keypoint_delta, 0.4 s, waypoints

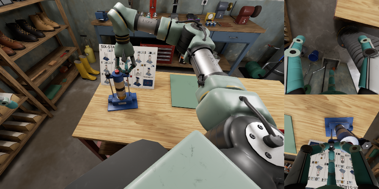R -82 370 510, 0 100 0, -92 0 40, 16, tips 0 -15 144, 14 7 145, -15 8 145. L -412 246 137, 0 100 0, 82 0 57, 142, tips 0 82 147, 71 -41 147, -71 -41 147. Base. Head -35 48. Camera 641, 0 74 67, 100 0 0

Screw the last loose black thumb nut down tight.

R501499501508499545490499454t500490503i506505502m494503502 L501500500500499500500499500 B500500500
